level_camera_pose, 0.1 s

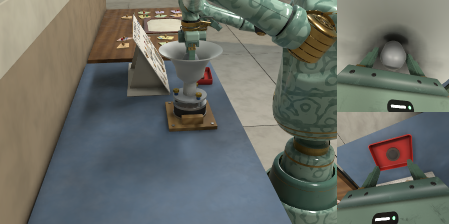R 140 562 1613, 0 100 0, -1 0 -100, 75. L 75 458 1238, 0 100 1, 5 1 -100, 76. Base. Camera 688, -1 47 88, 100 1 0
R535641653500600500499500400075 L519615559500600501505501400076 B500500500

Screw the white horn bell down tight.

R535641653500600501499501400075 L519615559501600501553500415076
